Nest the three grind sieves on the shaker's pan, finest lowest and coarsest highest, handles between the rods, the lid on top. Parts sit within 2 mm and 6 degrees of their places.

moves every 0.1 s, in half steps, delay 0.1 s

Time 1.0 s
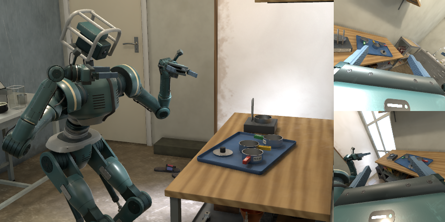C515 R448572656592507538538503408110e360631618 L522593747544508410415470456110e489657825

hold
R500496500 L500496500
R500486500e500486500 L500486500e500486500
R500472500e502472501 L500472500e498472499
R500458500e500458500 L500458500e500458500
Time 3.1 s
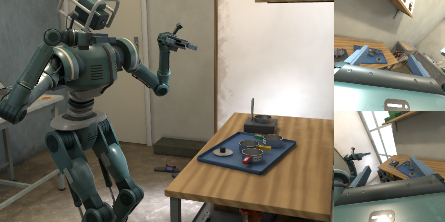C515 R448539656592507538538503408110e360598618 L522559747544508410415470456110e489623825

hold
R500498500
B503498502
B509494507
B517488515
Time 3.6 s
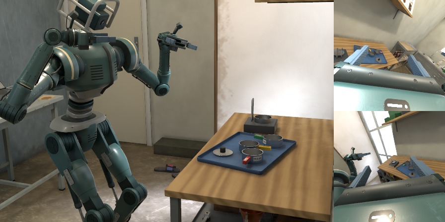C515 R449539656592507538538503408110e361598616 L522559747544508410416470456110e489623824

B525481522
B533476527
B539472532
B544470536
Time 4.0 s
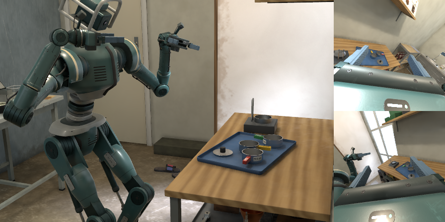C515 R462539644589507546545503411110e377598599 L528559740551508414419470449110e489623815

B547467539
B549466541
B550466542
B549467541
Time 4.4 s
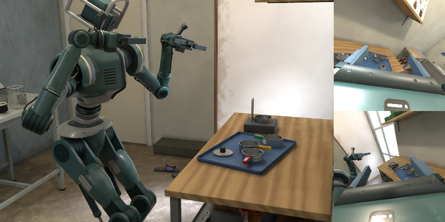C515 R480539630583507555555503416110e404598573 L536559733560508420425470441110e489623802

B546468538
B542470535
B537474531
B531478526
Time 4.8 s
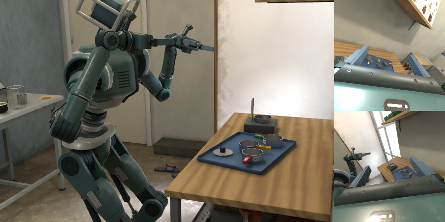C515 R502539618577507564564503423110e431598554 L545559726568508427432470433110e491623790

B523484520
B515489513
B507495506
hold
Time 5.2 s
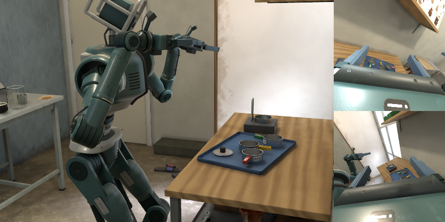C515 R512539613573507568568504426110e442598547 L550559723572508431436470430110e492623785

hold
hold
hold
L504506493502506501460
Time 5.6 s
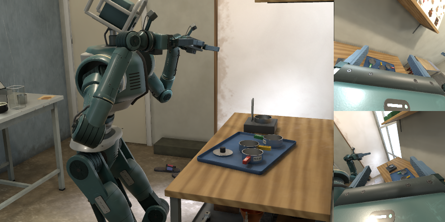C515 R512539613573507568567503426110e442598547 L550559724572508431436470430110e492623786

L504514485506512502460
L508526475509520505460
L511536465512526505460
L516544459515532504460
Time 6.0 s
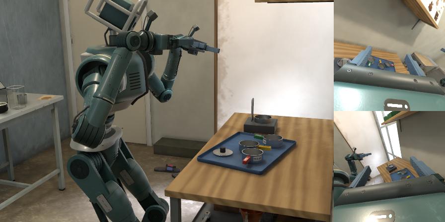C515 R512539613573507567567503426110e442598547 L551563720564513424429471436083e493623786

L516546459516534506460
L515546458517536504460
L514548459519536503465
L514548459517536501500
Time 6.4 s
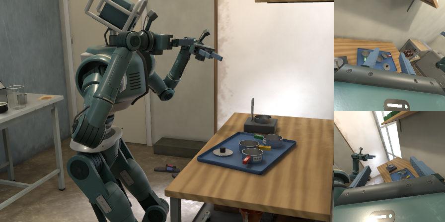C515 R512539613573507567567503426110e442598547 L555573710542525413416475452047e498619786

L515546460517534501500
L515546460517534501500
L515546460517534499500e547492472
L514546462515536497500e549496463
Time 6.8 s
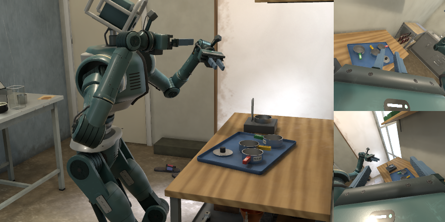C515 R512539613573507567567503426110e442598547 L558583702518536409406479473026e506616782

L514546462517536496500e549492460
L515546463517534496500e548490459
L515546463517534496500
L517546465518534494500
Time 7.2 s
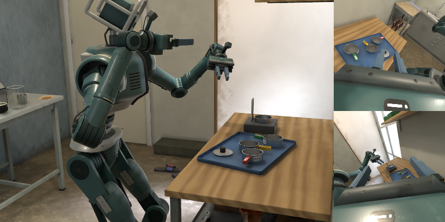C515 R512539613573507567567503426110e442598547 L561595693493548413401484500026e517615774

L517546465516534493500
L517546465515534492500
L517546465515534492500
L517546465515534489500
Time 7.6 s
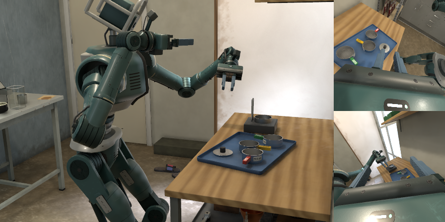C515 R512539613573507567567503426110e442598547 L565604685474558423404488524026e526612763

L517546465513536488500e537476450
L518546466513536488500e536466454
L520544467513534488500e533460457
L521544466512534486500e530460455
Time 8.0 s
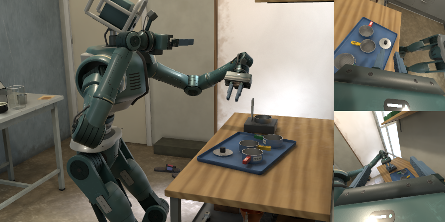C515 R512539613573507567567503426110e442598547 L568613679462567436411492545026e534605752

L521546466510534485500e529460451
L521546466510534485500e525462445
L520544467509534484500e522468437
L520544467507532485500
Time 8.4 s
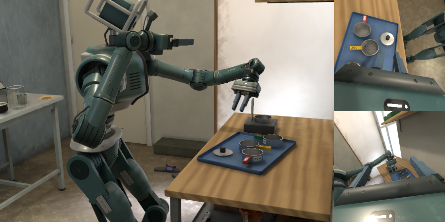C515 R512539613573507567567503426110e442598547 L572623672455575452425496566026e539597740

L520540470506530487500
L515530476505522488500
L510518485502514491500
L505510494501508496500
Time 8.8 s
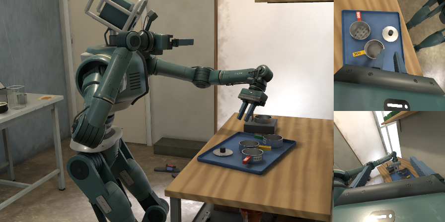C515 R512539613573507567567503426110e442598547 L576630666453581464439499579026e541593729

hold
L500500500
hold
L498502499500498500500
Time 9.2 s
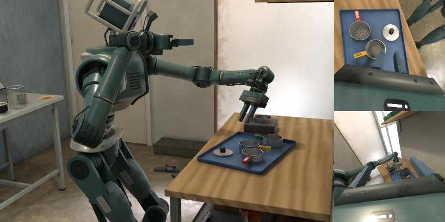C515 R512539613573507568567503426110e442598547 L576631666453582466441500580026e541593728

L497512495500496500500
L496526489500492500500
L494546482500484500500
L491560477500480500500
